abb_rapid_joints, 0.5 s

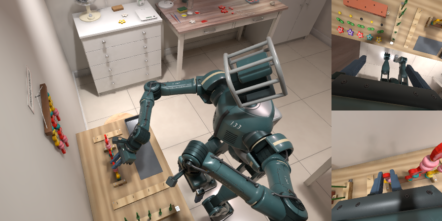R joints 83 25 -82 89 43 -75 -112, 639 -87 173, 71 0 -71, -2 -100 -1, 19. L joints 130 43 -98 95 121 -107 54, 416 206 369, 0 0 -100, 0 -100 0, 110. Torso joints 356. Base. Camera 633 484 1165, -27 -59 -76, -91 40 0
T_ROB_R: MoveAbsJ [83.2,25.2,-82.5,88.7,42.9,-74.8,-112.1], vmax, fine, tool0;
T_ROB_R: g_MoveTo 19.4;
T_ROB_L: MoveAbsJ [129.5,43.3,-97.8,95.0,120.8,-106.8,54.5], vmax, fine, tool0;
T_ROB_L: g_MoveTo 110.0;
Set_torso [355.9];
Set_base [0.0,0.0,0.0];

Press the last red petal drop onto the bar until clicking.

T_ROB_R: MoveAbsJ [82.1,25.1,-83.0,88.3,41.9,-73.7,-111.6], vmax, fine, tool0;
T_ROB_R: g_MoveTo 0.0;
T_ROB_L: MoveAbsJ [129.4,43.2,-97.8,94.8,120.7,-106.7,54.3], vmax, fine, tool0;
Set_base [-0.2,0.1,0.0];
